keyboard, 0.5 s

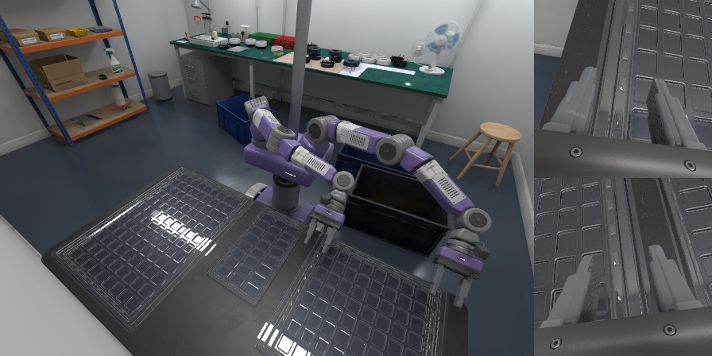R 163 678 472, -44 56 -70, -85 0 53, 50. L 490 677 311, -44 56 -70, -84 0 54, 50. Camera 742, 1 65 76, 100 -1 0

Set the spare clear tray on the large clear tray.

R> a4 f30 s12 x3 L> a3 f31 s13 j1 x3
